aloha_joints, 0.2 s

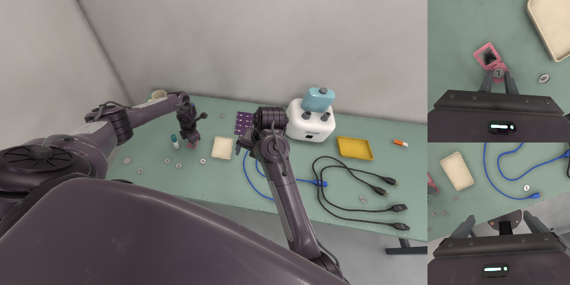R joints 18 -8 -40 94 15 -113 27, 442 44 234, 0 0 -100, 0 -100 0, 110. L joints 43 39 -61 49 -62 -23 57, 507 360 20, 0 0 -100, -48 -88 0, 25. Torso joints 902. Base. Camera 118 35 799, 48 25 -84, 46 -89 0
[0.756, 0.673, -1.072, 0.851, -1.082, -0.393, 0.992, 0.23, 0.315, -0.133, -0.704, 1.637, 0.266, -1.973, 0.463, 1.00, 0.902, 0.000, 0.000, 0.000]

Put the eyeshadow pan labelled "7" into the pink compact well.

[0.756, 0.672, -1.072, 0.849, -1.082, -0.392, 0.991, 0.37, 0.315, -0.133, -0.704, 1.637, 0.266, -1.974, 0.463, 1.00, 0.901, 0.000, 0.000, 0.000]
